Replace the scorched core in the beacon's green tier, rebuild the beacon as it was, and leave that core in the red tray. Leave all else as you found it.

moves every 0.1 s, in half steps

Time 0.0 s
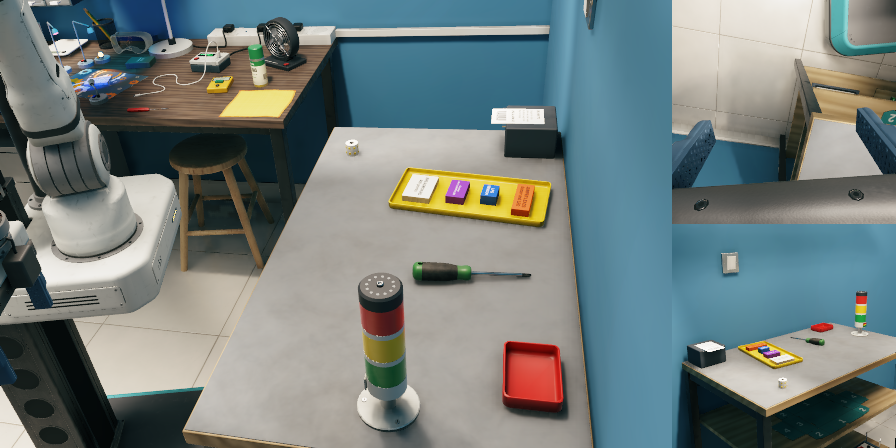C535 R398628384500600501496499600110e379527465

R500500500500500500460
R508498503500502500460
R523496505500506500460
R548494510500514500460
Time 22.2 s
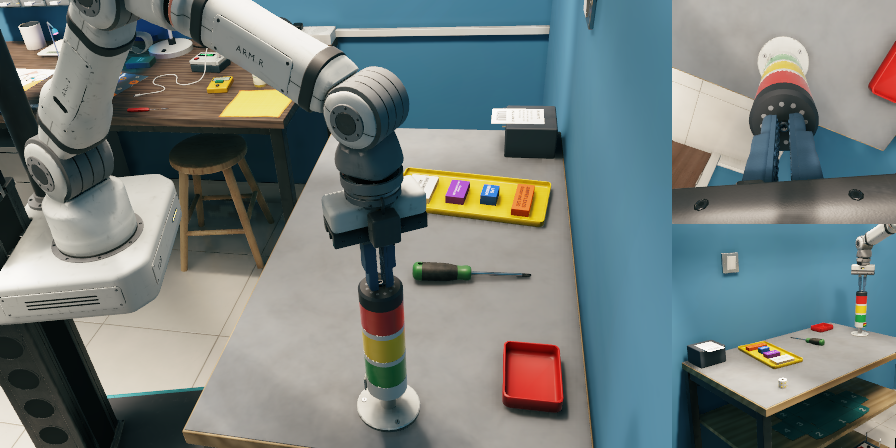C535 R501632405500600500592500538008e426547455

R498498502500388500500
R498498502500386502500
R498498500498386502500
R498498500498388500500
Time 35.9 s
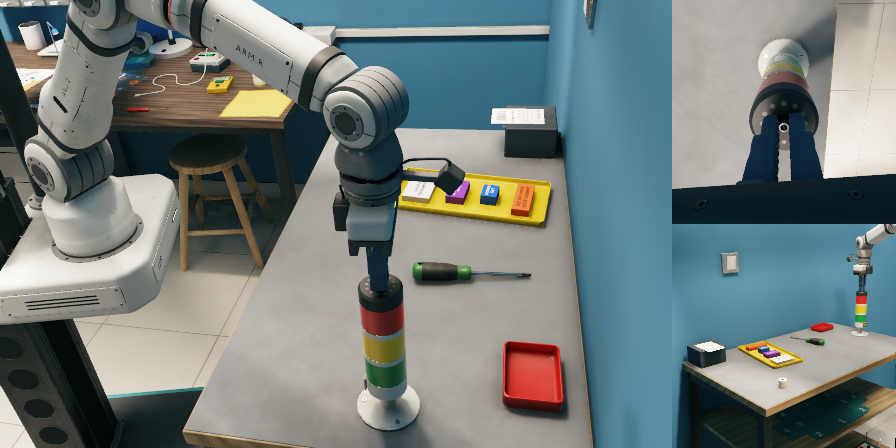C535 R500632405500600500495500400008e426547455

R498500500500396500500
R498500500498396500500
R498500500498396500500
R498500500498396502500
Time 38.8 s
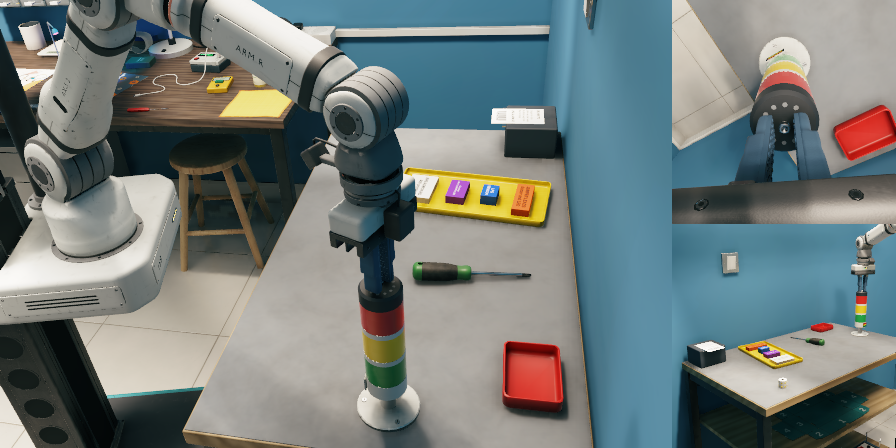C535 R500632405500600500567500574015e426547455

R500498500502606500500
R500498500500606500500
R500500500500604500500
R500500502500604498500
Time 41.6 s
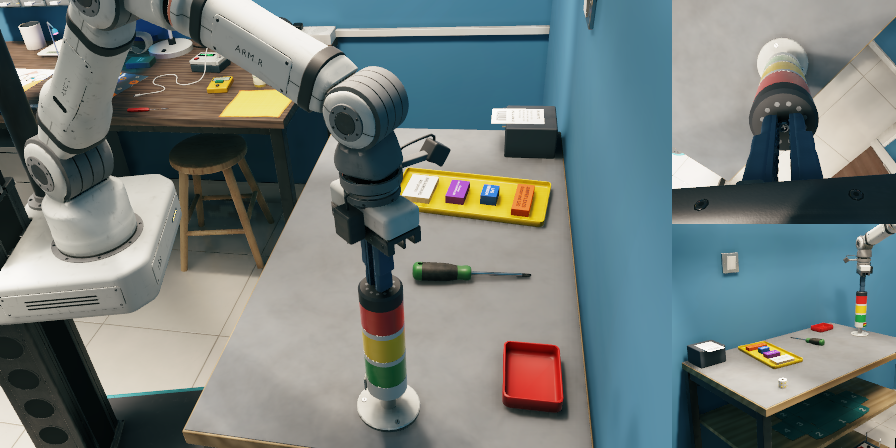C535 R500632405501600500565500424008e426547455

R500498502500386500500
R500498502500386502500
R498498502500388502500
R498498502500388500500
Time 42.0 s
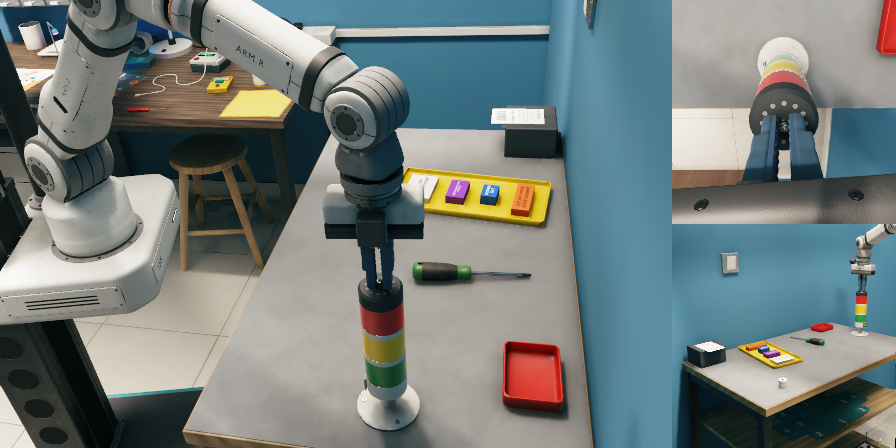C535 R501632404500600500600500497008e426547454

R498498502500388500500
R498498502500388500500
R498498502500386500500
R498498502498386500500
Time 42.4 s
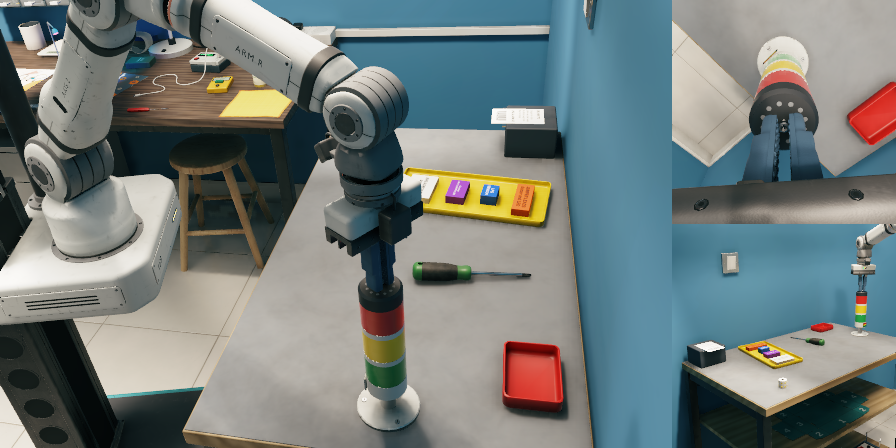C535 R501632405501600500569499572008e426547454

R498498502498388502500
R498496502498388502500
R498496502500388502500
R498494502500388500500
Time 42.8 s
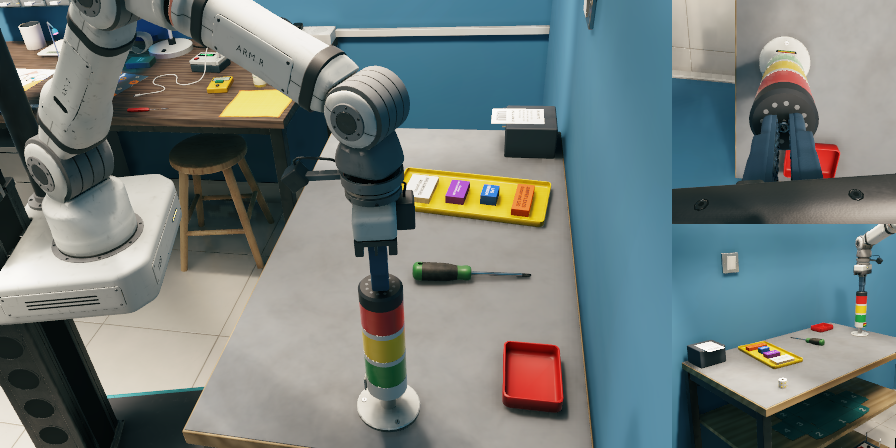C535 R501632405500600500493500600008e426547455

R498494500500386500500
R498494500500386500500
R498492500498388500500
R498492500498388500500
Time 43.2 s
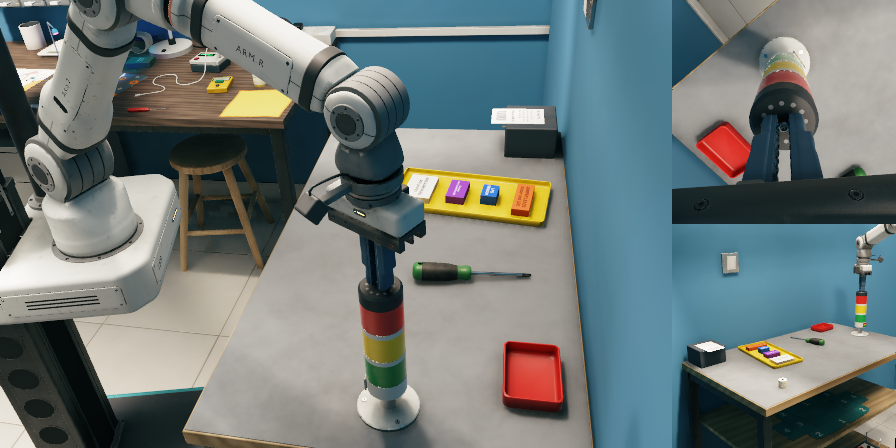C535 R501632405500600501421500561008e426547455

R498492500498388500500
R498492500500388500500
R498498500500388500500
R500504500500386500500
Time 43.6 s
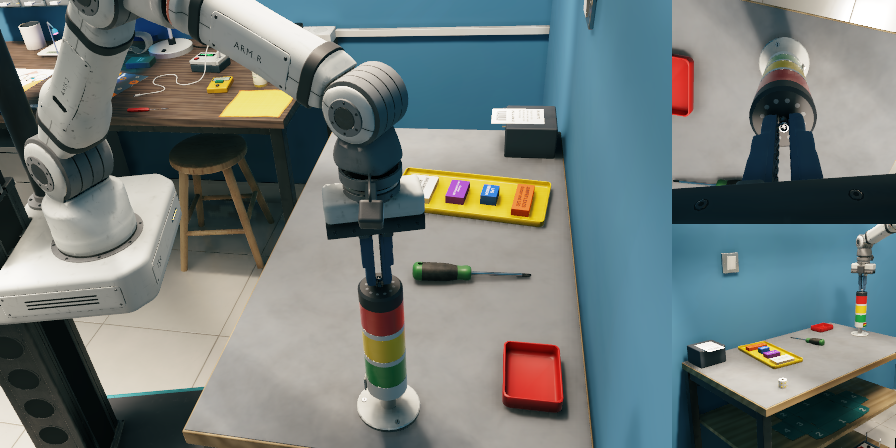C535 R500631405500600501401501483008e426546455

R500502500498388500500
R500500500498416500500
R500498500500460500500
hold
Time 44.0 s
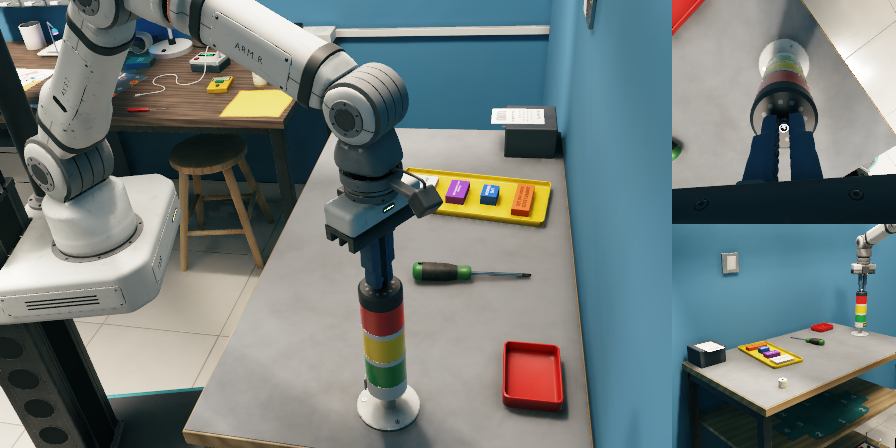C535 R500631405500600500427500432008e426546455

hold
R500500500500502500540
R500502500500500500540
R500502500500500500540
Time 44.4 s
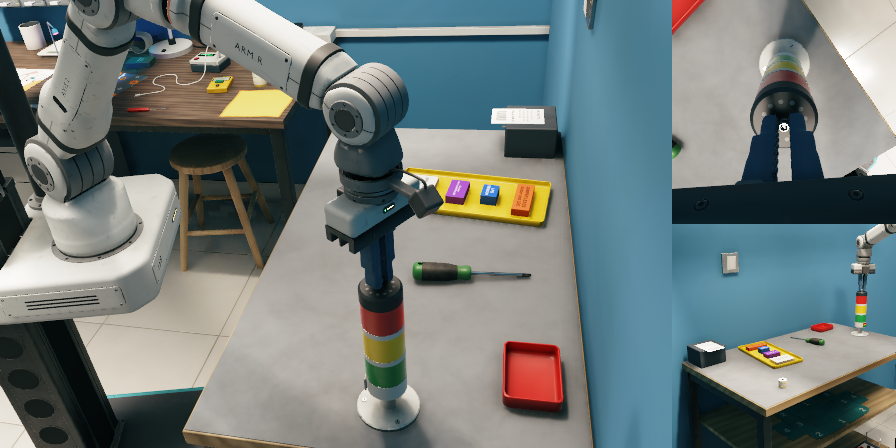C535 R500631405500600500428501431013e426546455

R500502500500500500540
R500502500500508500540
R500500500500546500540
R498498500500588500532
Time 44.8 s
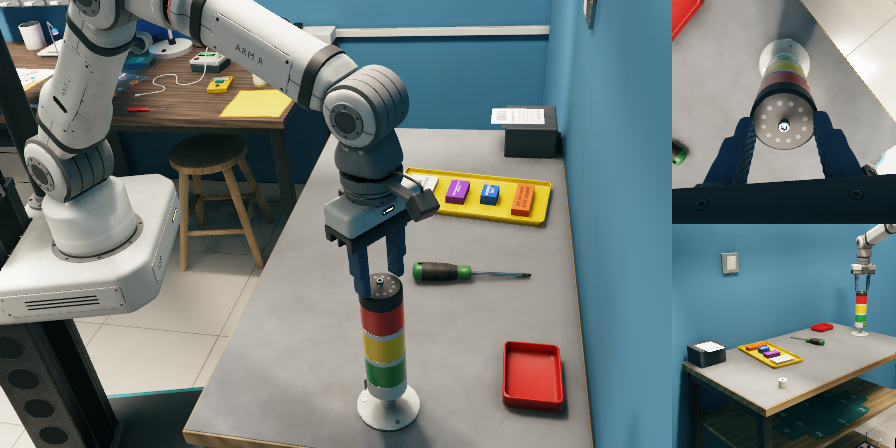C535 R501631405500600500419500442049e426547455

R498496500500608500500
R500498500500612500500
R500498500502614500500
R500498500502614500500
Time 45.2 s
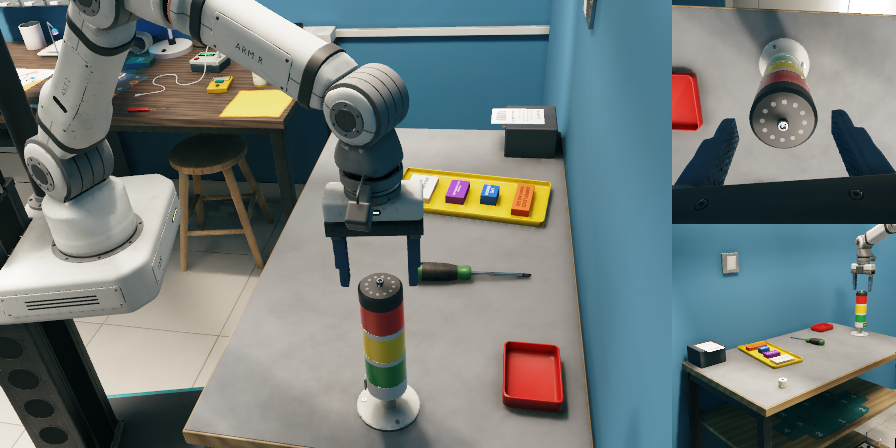C535 R500631405500600500402500519072e426547455

R500496500500612500500
R500498500500612500500
R500498500500612500500
R500498500500612500500
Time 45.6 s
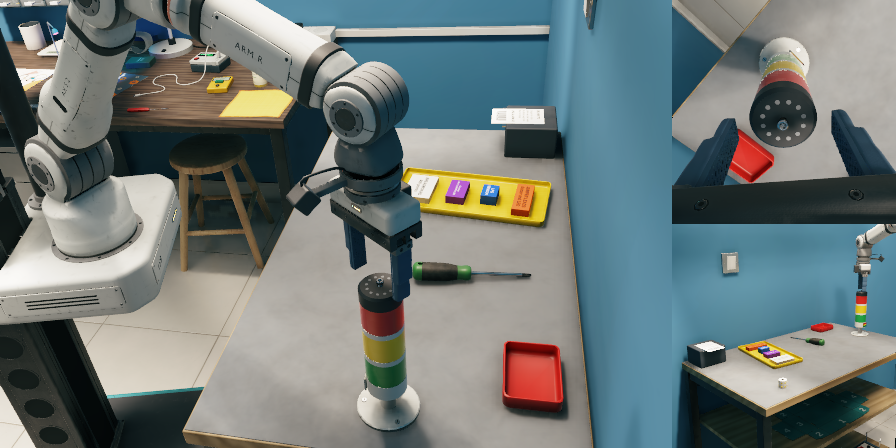C535 R500631405500600500448500586072e426546455

R500498500500612498500
R500498500500606498500
R500498500499570496500
R500498500497530492500
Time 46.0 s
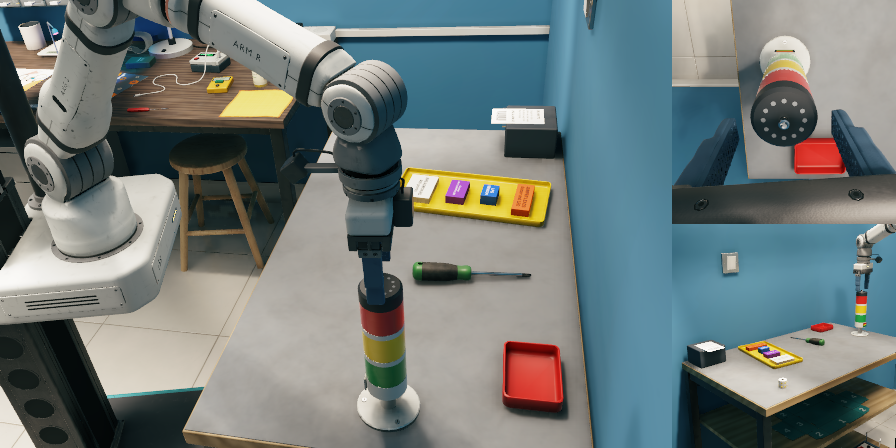C535 R501630405502600499516500599072e425546455

R498498502492514485500
R498498502487514480500
R500500500487516476500
R502504500486516474500
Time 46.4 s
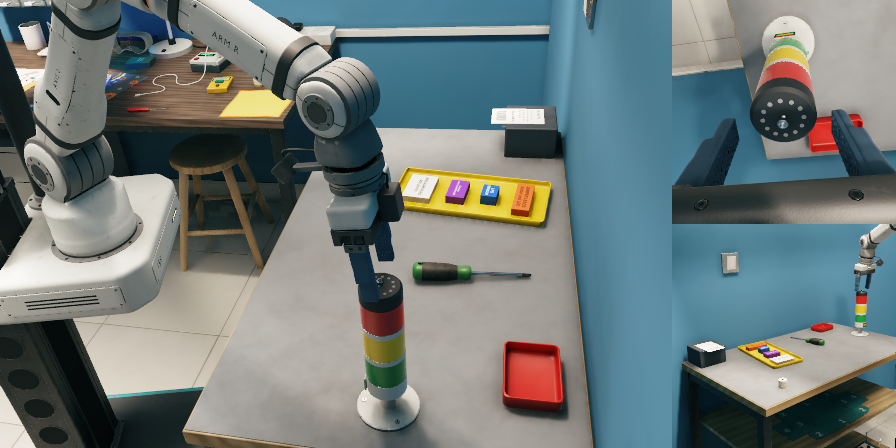C535 R501630405515598491528505596072e419540459

R504512497484516472500
R504518499484514470500
R504526499486512468500
R504528497486512468500
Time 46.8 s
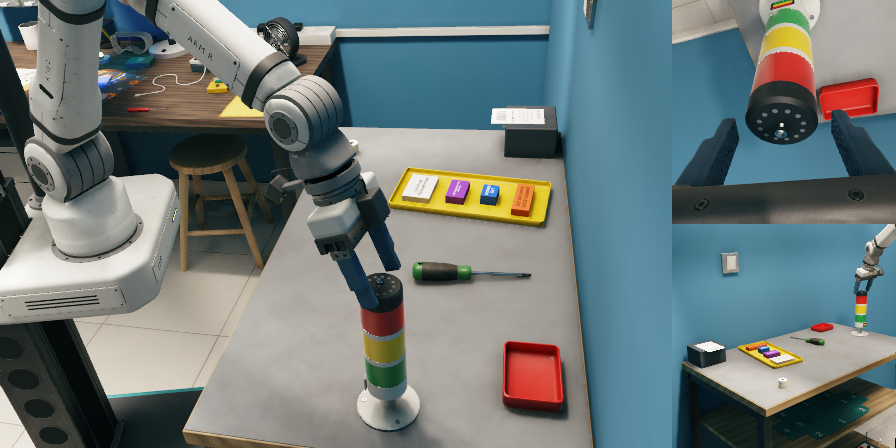C535 R501634405535591478540507591072e413536463

R504530497486510470500
R504528499486510468500
R504528497486510470500
R501526496486510472500
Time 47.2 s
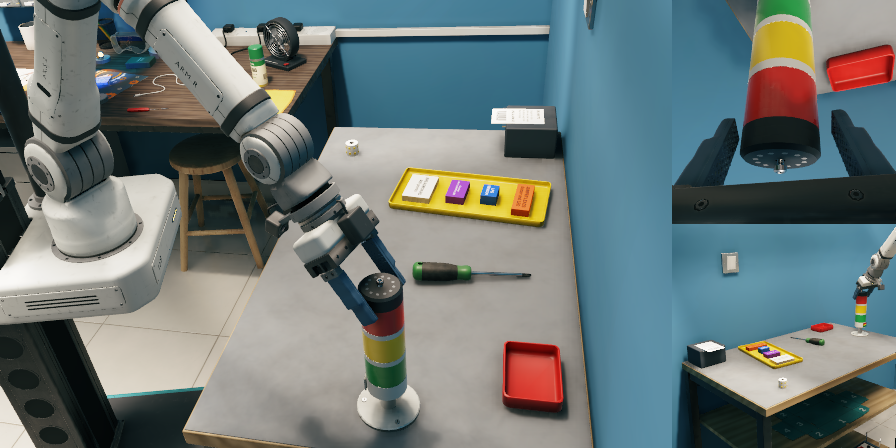C535 R502640404552578466549506587072e412535464

R504528497488508469500
R504528499490506467500
R504532499492504471500
R502536500493502479500
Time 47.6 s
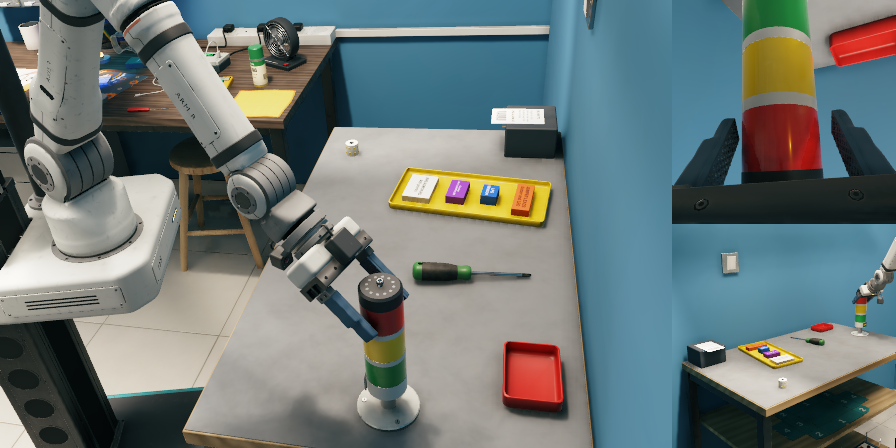C535 R502647404566562457554501584072e415538462

R502542500494500487500
R502548500497496494500
R500550500500494498500
R500548500500494500500
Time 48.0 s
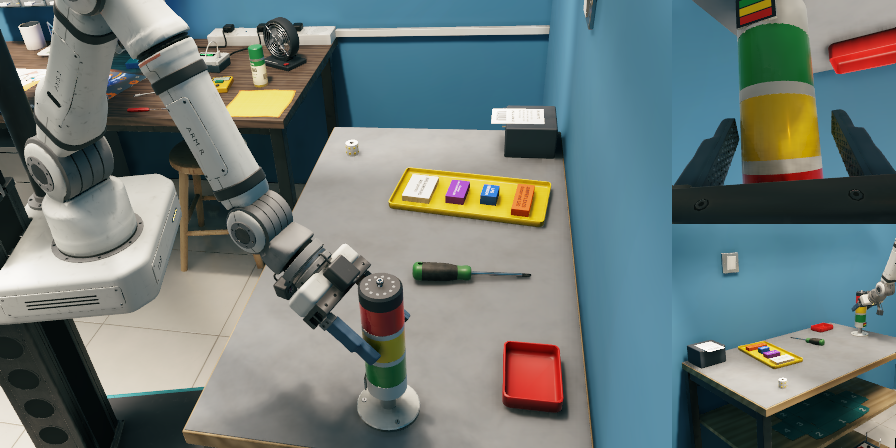C535 R503657404570557457552500585072e422543456

R500538500500496500500
R502524500
R500512500500498500500
hold
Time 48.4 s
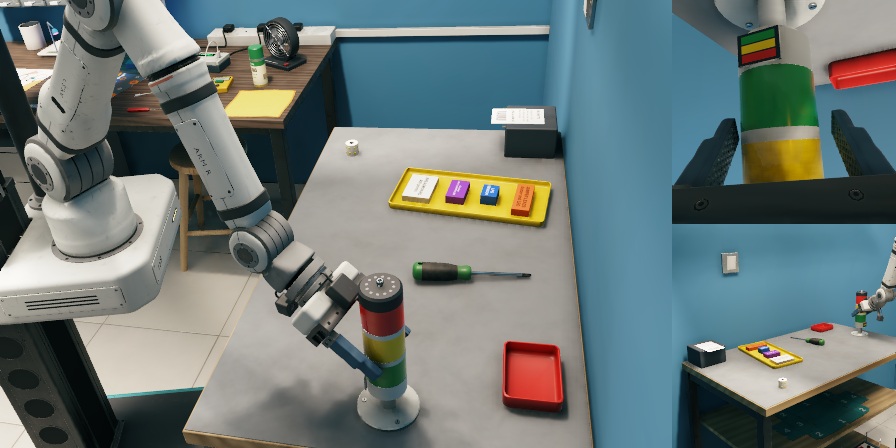C535 R503663404571557459550500586072e425547453

hold
hold
R498500498500502500479
hold
R498500498
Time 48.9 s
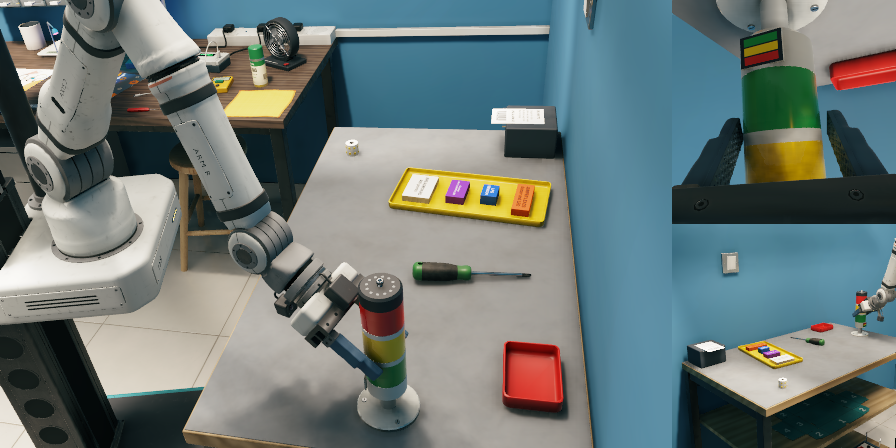C535 R502663404571557459551500586061e425547453

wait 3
R500498500500500500494
R500496500
hold
R500494500
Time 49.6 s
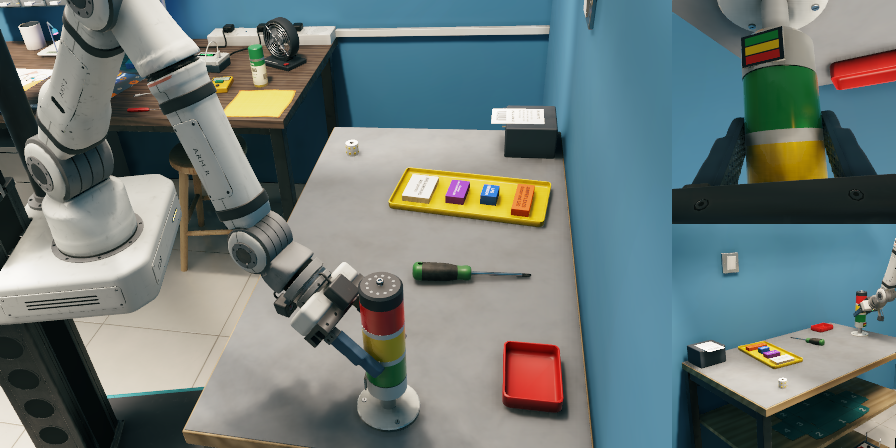C535 R502662403571557459551500586055e425546453

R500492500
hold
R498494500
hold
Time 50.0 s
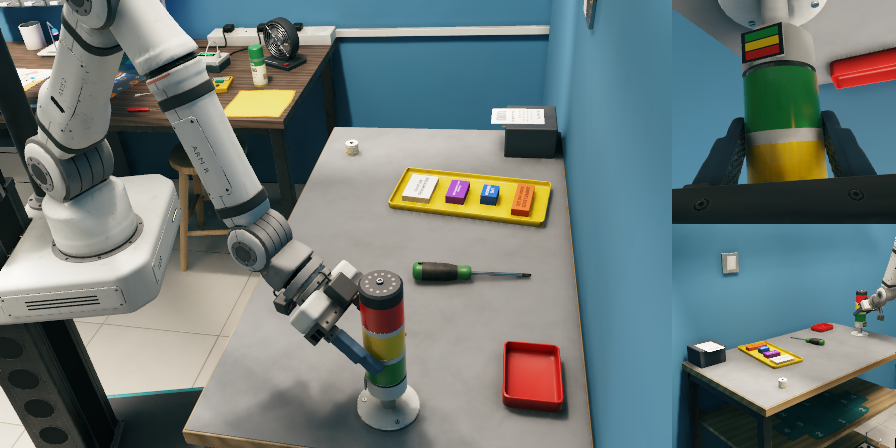C535 R502662403571558459551500586055e424546454

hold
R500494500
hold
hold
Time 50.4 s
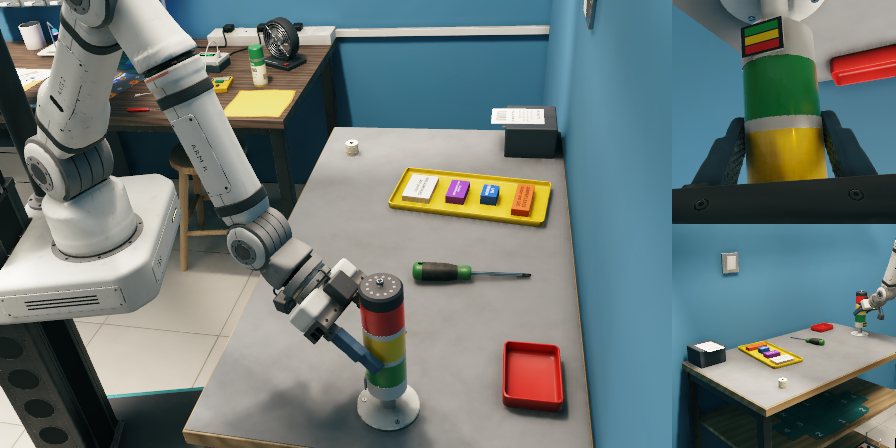C535 R502661403571557458551500586056e424546454

R498502500500500502505
hold
hold
R500498500500500500504
R500492500
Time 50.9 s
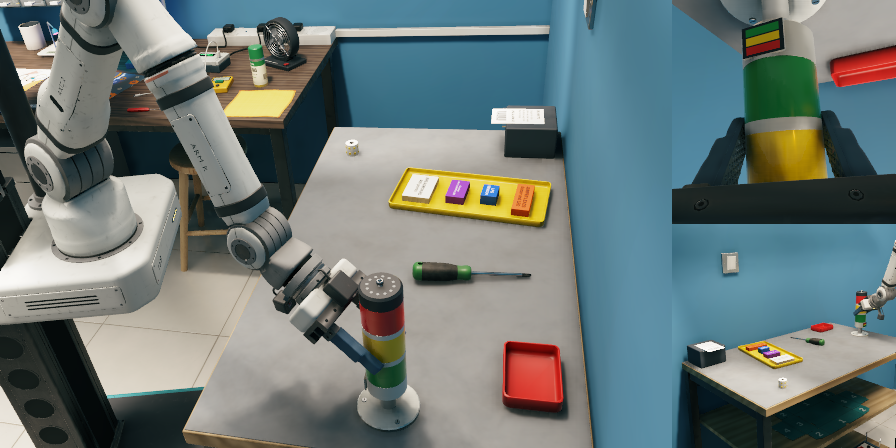C535 R502661403571557459551500586055e424545454

R500482500
R500466502
R498452500
R498436500
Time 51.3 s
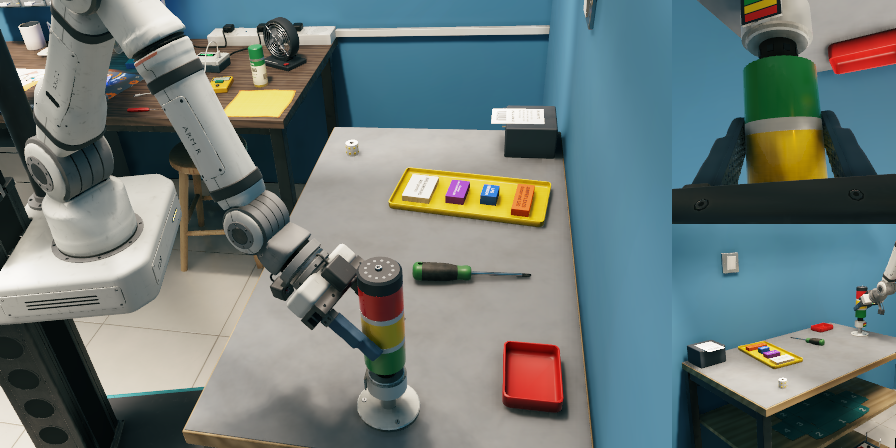C535 R502653403571558459551500586055e420542457

R498428500
R500432500
R500442500
R500458500
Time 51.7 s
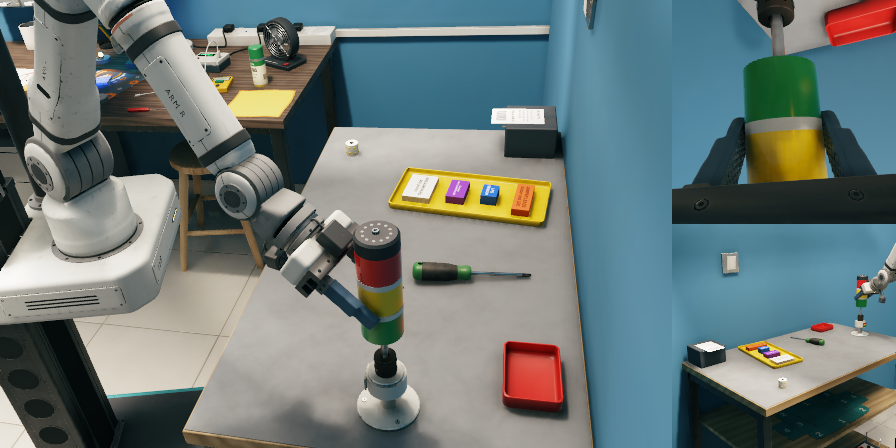C535 R502640403571558459551500586055e412536463

R500474500
R500488500
hold
hold
hold
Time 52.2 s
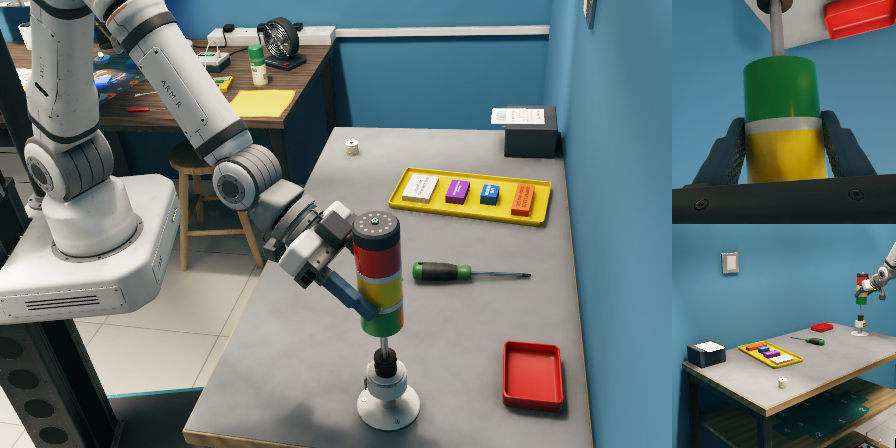C535 R502638403571557459551500586055e410534464

R500490500
R498478500
R498458500
R500444502
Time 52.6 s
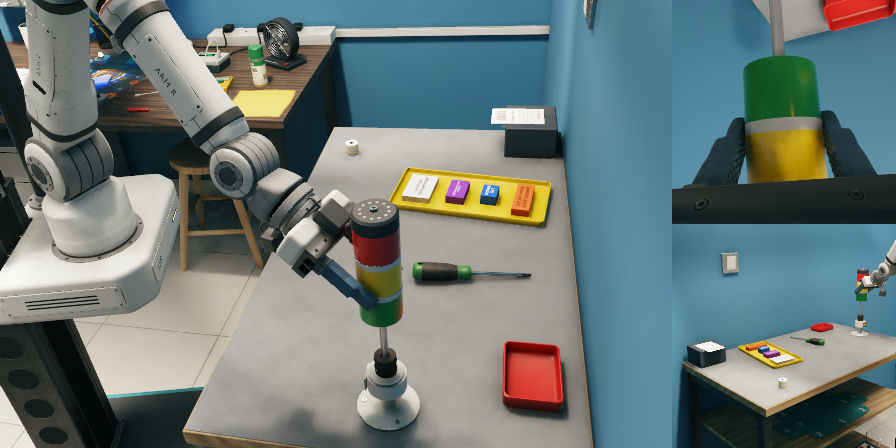C535 R502632403571557459551500586055e407533466

R504434512500498500500
R507434525500496500500
R516442542498492500500
R524458557500488500500
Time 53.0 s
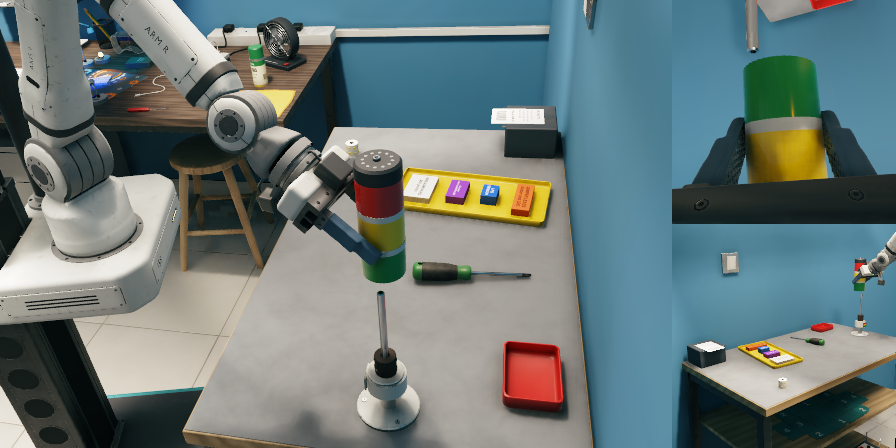C535 R505619410572557462547500588055e400529472

R532482574500484500500
R536504584500482498500
R536524588500482498500
R536540584500484500500
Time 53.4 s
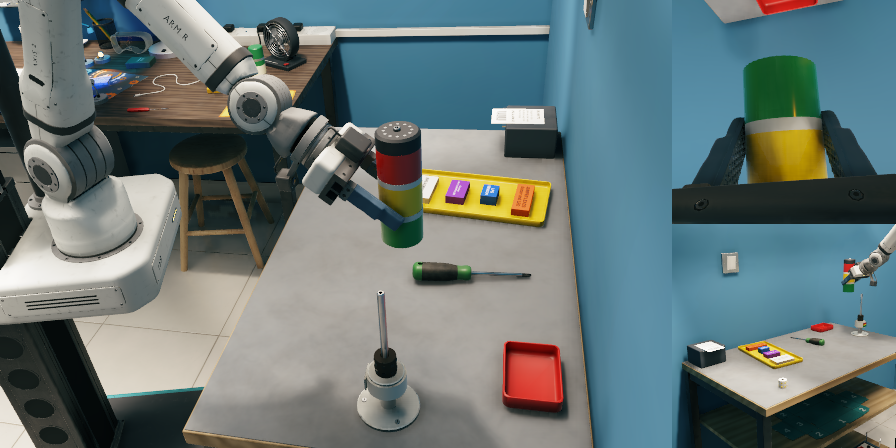C535 R512621428577557471536500593055e401528477

R532556576500484500500
R530566571502484500500
R527572565502486500500
R524576561500488500500
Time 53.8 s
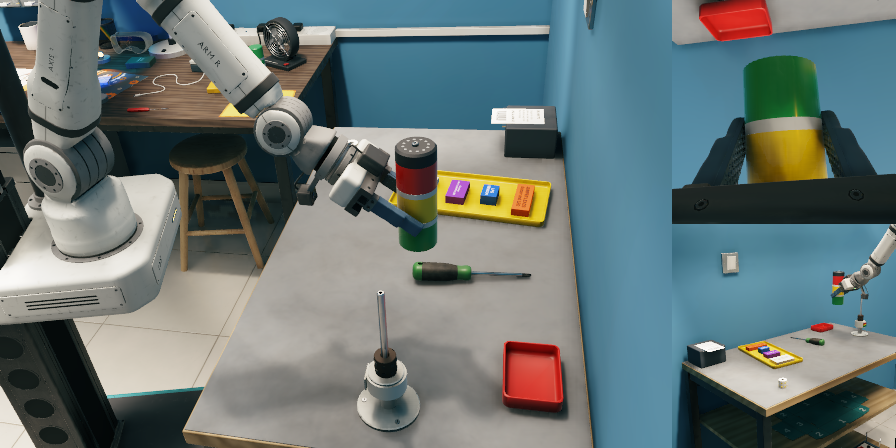C535 R518635443579557479526500597055e411532476

R521578552500490500500
R517578540500492500500
R510580527500494500500
R506582517500496500500
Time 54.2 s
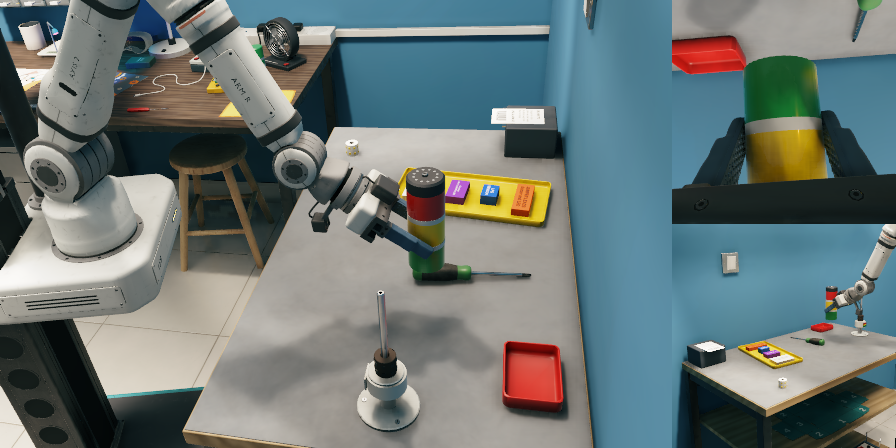C535 R521653450580558483520500598055e424539475

R503582508
R500580502
R498576500
R500568498
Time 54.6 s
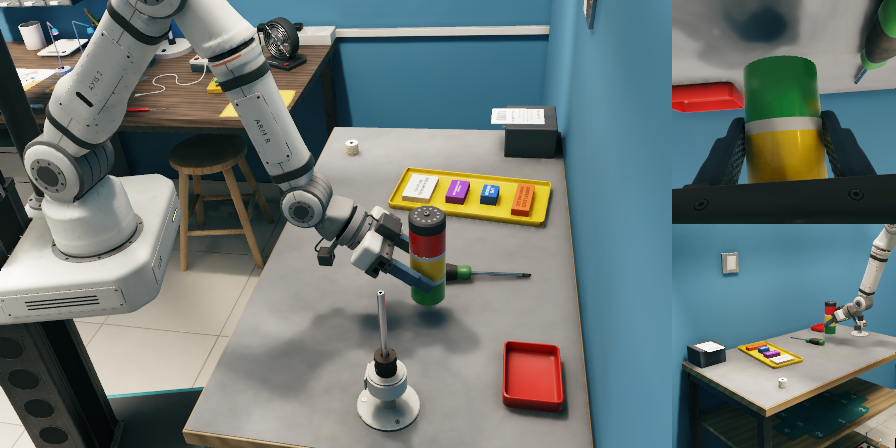C535 R521670451580558483520500598055e437549471

R500554498
R498540500
R498526500
R500516500
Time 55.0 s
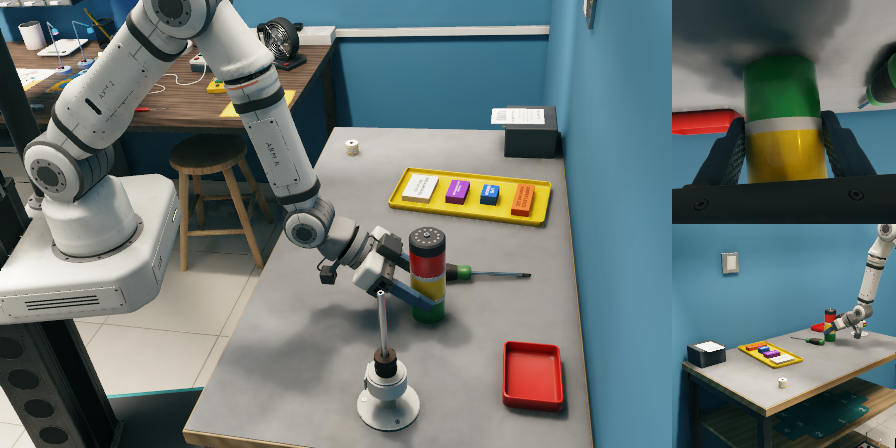C535 R521678451580558483520500598055e444556469

R500506500
hold
R498502500
hold
hold
R500498500500500500500
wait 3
R500500500500500500517
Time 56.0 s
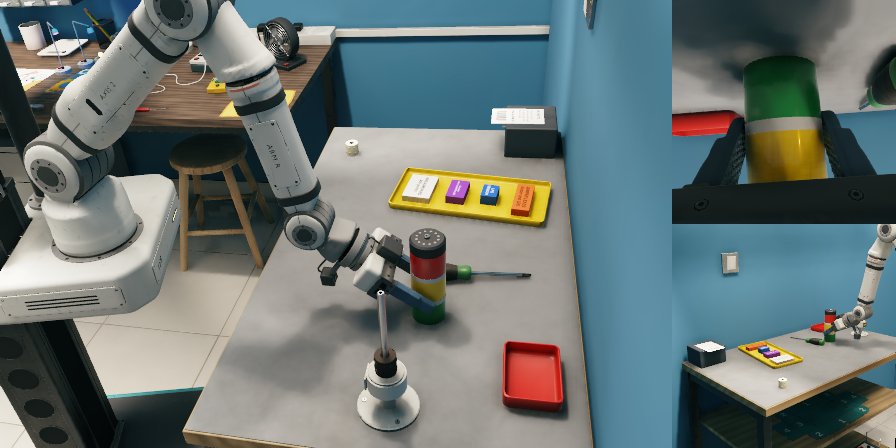C535 R521678451580557483520500598055e444557469

hold
hold
hold
hold
hold
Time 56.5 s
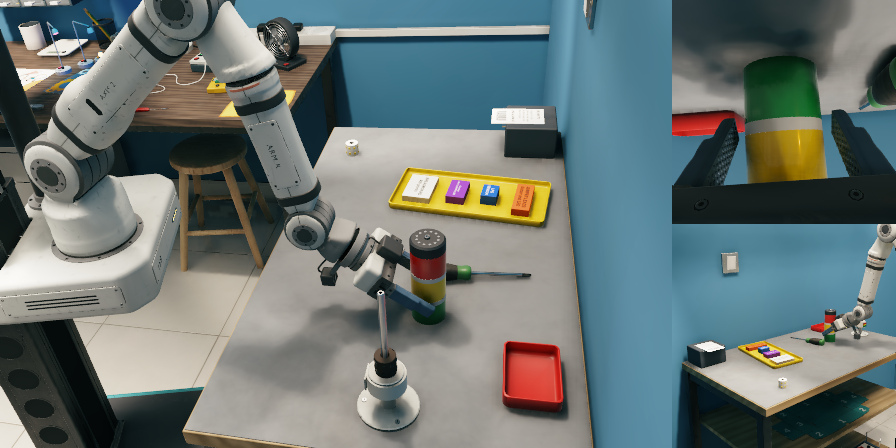C535 R521678451580557483520500598072e444557469

R494498501
R480494505500500502500
R460488505501500504500
R436478503501502508500
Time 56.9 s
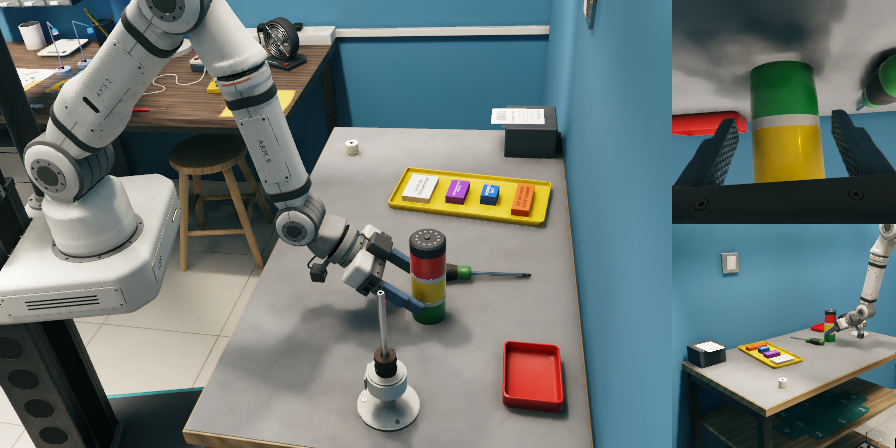C535 R515677451579559483520500598072e442554469

R424468488503508510500
R428466459504516512500
R440468427504522514500
R451468406506526515500
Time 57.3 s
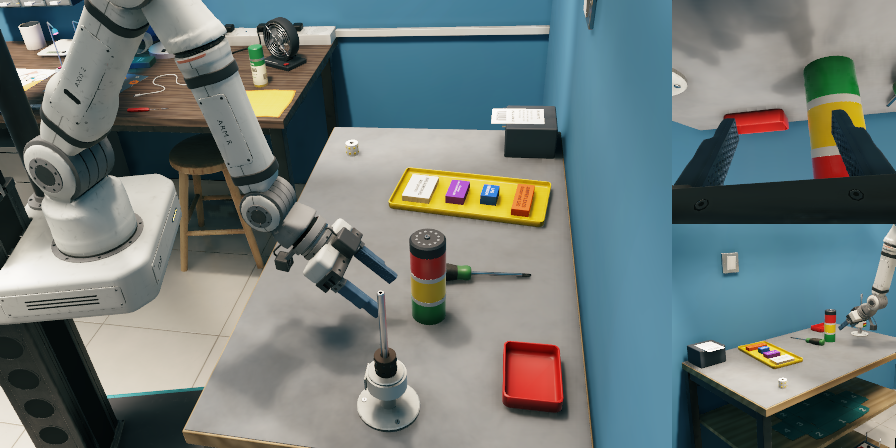C535 R501670441571566476532500595072e430544468

R454468397506528515500
R453468393506528513500
R460472398506526513500
R474478409506524511500
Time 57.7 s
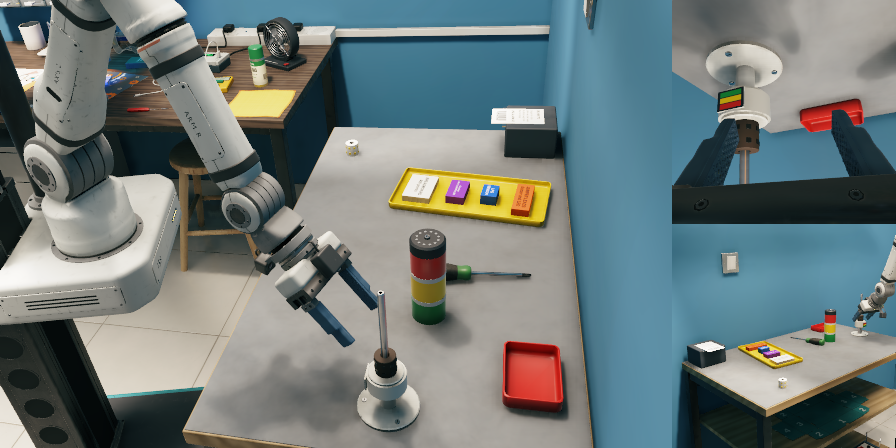C535 R492663419558574467550500586072e419539463

R492490424505518509500
R515504444503510506500
R531514458
R540520466
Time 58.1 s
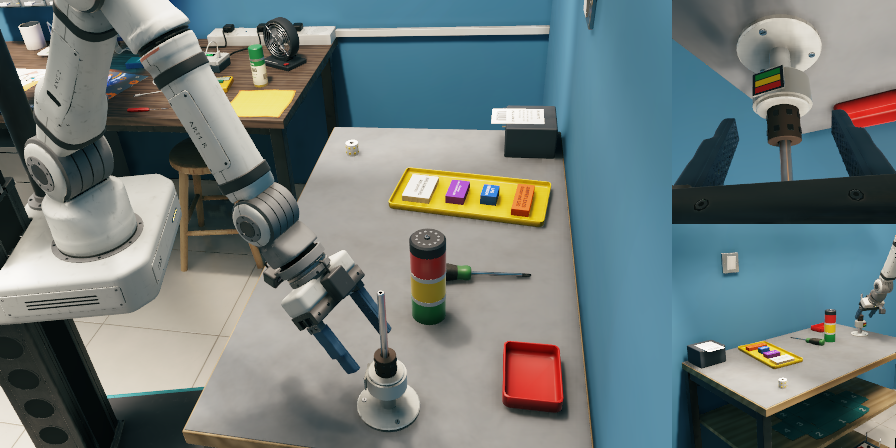C535 R496665407553577464556500583072e421542458

R537518473
R526512480
R517506490
hold
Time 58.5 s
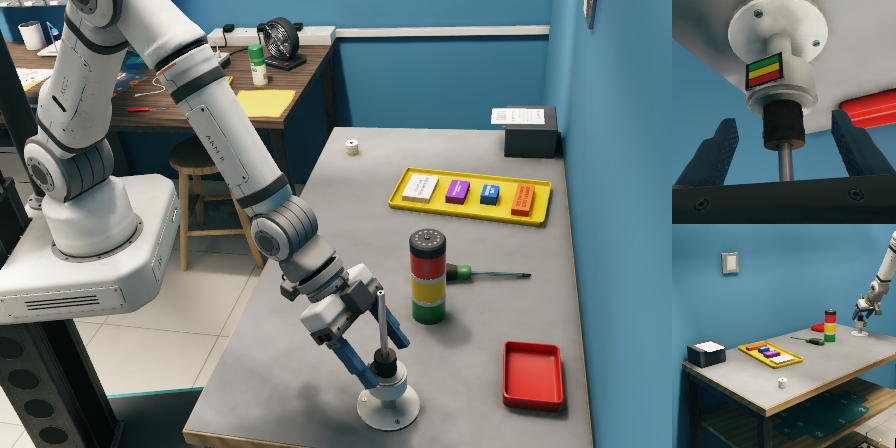C535 R502667404553577464556500583072e425546455

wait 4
R500500500500500500460
R500500500500500500460
R500500500500500500460
hold
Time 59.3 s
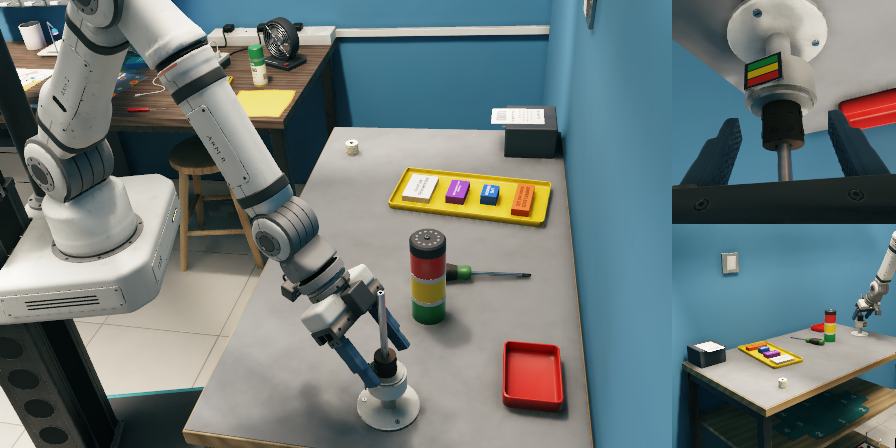C535 R502667404553577464556500583063e425546455

R500500500500500500464
hold
hold
hold
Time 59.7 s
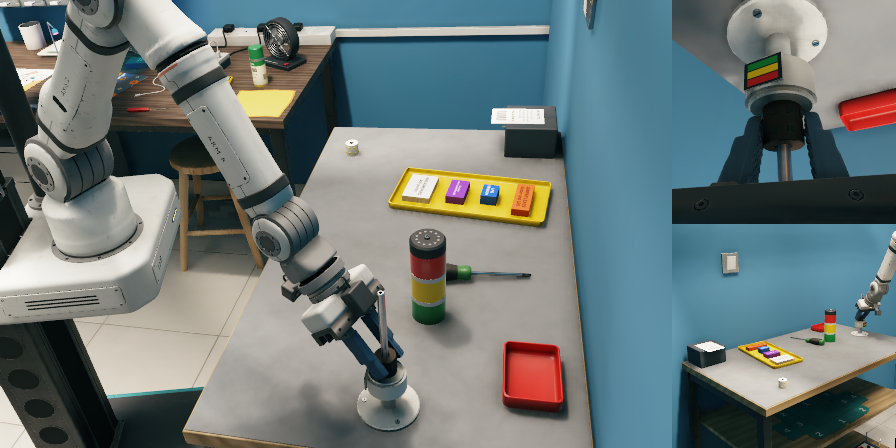C535 R502667404553577464556500583030e425546455

R500498500500500500495
hold
R500496500
R500490500
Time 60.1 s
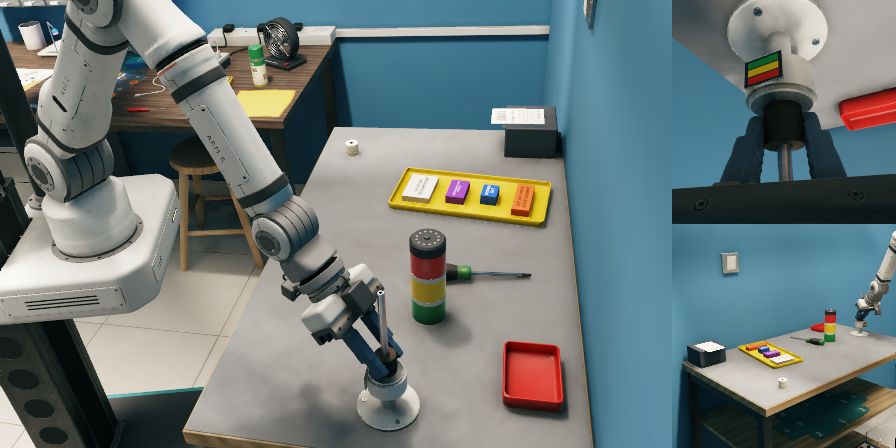C535 R502667404553577464556500583029e425546455

R498474498
R498446500
R498420500
R498398500
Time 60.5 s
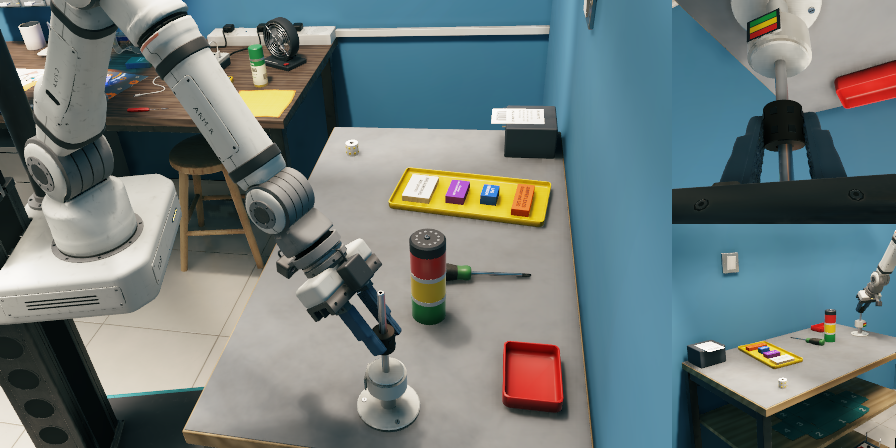C535 R502654404553577464556500583029e420541459

R498388500
R498384500500500500500
R504388501
R519404504500498500500
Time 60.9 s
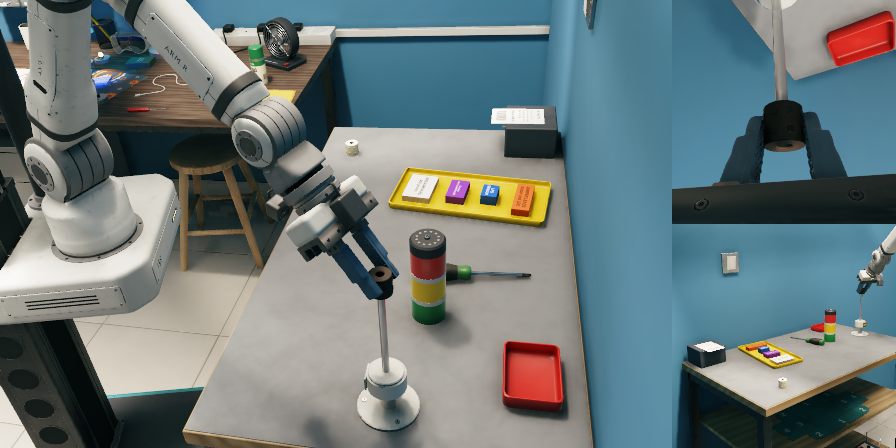C535 R502630404553577464556500583029e408533467

R539432505500496500500
R566474509500492500500
R582514511500490500500
R584552511500490498500
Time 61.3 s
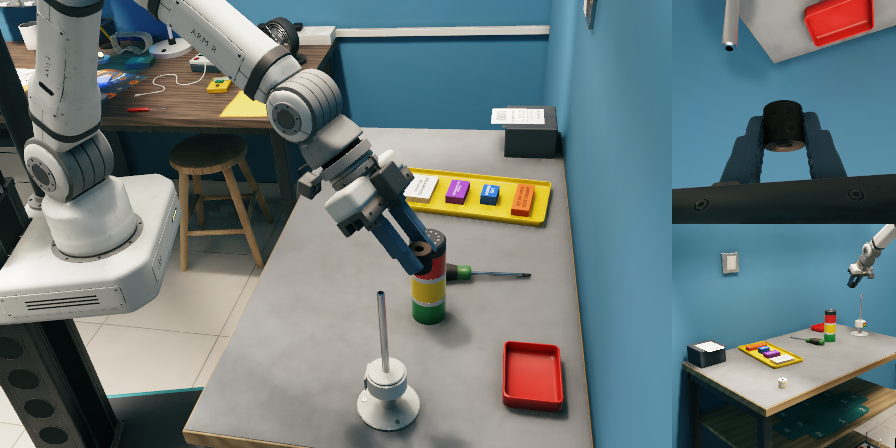C535 R517627406555577467551500586029e412535467

R578574512500490498500
R574586512500492498500
R572592512500494500500
R570594511500494500500
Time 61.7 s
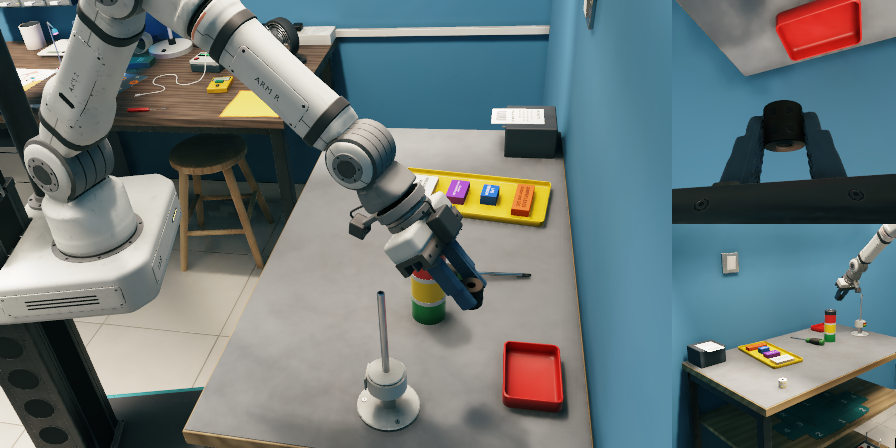C535 R532645409557577471546500589029e428546461

R570592511500492498500
R568590509500492498500
R568590511500494500500
R566586509500496500500
